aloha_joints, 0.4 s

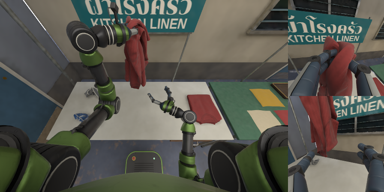R joints 7 -19 133 83 -73 24, 495 -95 1256, 91 41 1, 41 -91 -1, 110, tips 0 -64 145, 12 63 147, -12 63 147. L joints -5 47 132 50 -98 97, 619 67 1580, 95 -25 -21, -25 -97 0, 2, tips 0 15 146, 12 -4 147, -12 -5 146. Torso joints 774. Base. Head 0 55. Camera 106 0 1768, 57 0 -82, 0 -100 0
[-0.086, 0.813, 2.307, 0.878, -1.716, 1.688, 0.02, 0.000, 0.015, 0.146, 0.012, -0.004, 0.147, -0.012, -0.005, 0.146, 0.126, -0.340, 2.325, 1.450, -1.266, 0.425, 0.87, 0.000, -0.064, 0.145, 0.012, 0.063, 0.147, -0.012, 0.063, 0.147, 0.774, 0.000, 0.000, 0.000, 0.000, 0.961]

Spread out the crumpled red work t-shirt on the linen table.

[-0.085, 0.813, 2.307, 0.879, -1.715, 1.687, 0.00, 0.000, -0.021, 0.125, 0.012, 0.023, 0.131, -0.012, 0.021, 0.131, 0.103, -0.332, 2.315, 1.461, -1.255, 0.403, 0.88, 0.000, -0.065, 0.145, 0.012, 0.063, 0.147, -0.012, 0.063, 0.147, 0.774, 0.000, 0.000, 0.000, 0.000, 0.961]
